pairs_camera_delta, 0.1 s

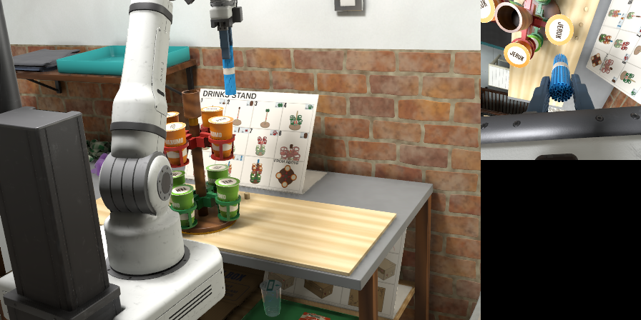R -33 -274 1643, 9 94 32, 18 -33 93, 29. Camera 714, -8 -94 -32

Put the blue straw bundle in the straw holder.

position x=-51 y=-22 z=-39 rotation rx=-0.4 ry=-5.1 rz=-1.6 grip=-1
